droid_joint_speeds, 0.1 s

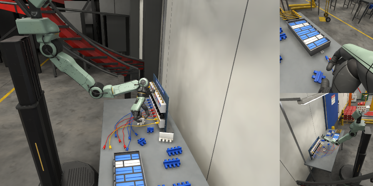R joints 12 36 70 -35 -114 138, 646 -264 158, 32 -27 -91, -88 -44 -17, 14, tips 22 33 129, 23 79 131, 8 53 90, -14 48 79. Torso joints 770. Base. Camera 387 -1327 885, 19 88 -43, 98 -21 1

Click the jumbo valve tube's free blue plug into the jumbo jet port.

[0.29, -0.01, -0.50, 0.15, -0.01, 0.44, 0.88, 0.000, 0.000, 0.000, 0.000, 0.000, 0.000, 0.000, 0.000, 0.000, 0.000, 0.000, 0.000, 0.000, 0.000, 0.000, 0.00]
